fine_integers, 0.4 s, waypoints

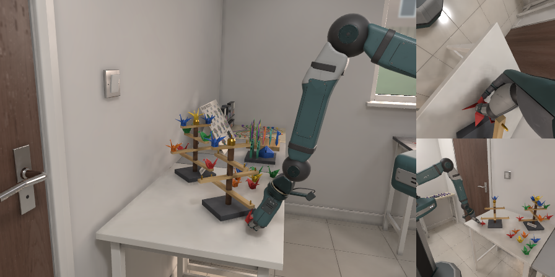R 454 333 27, 75 -11 -65, -38 73 -56, 6, tips 15 32 125, 16 62 125, 6 44 74. Base. Camera -357 780 506, 92 -31 -23, -32 -95 3
45375,33299,2661,-7898,21955,-4995,587,1522,3170,12468,1554,6164,12521,646,4351,7426,0,0,0

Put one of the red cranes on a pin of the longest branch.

45397,33289,2644,-7900,21948,-4978,0,1522,3770,12368,1554,5764,12521,567,4332,7423,-9,0,2
